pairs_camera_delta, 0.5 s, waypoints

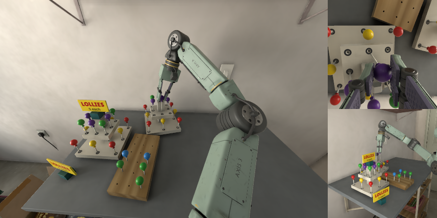R -9 -63 554, -28 84 47, -94 -14 -32, 22. Base. Camera 472, 0 -84 -54

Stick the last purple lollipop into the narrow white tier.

position x=+1 y=+25 z=+15 grip=-4 | base forward=+0 left=+0 turn_left=+0.0
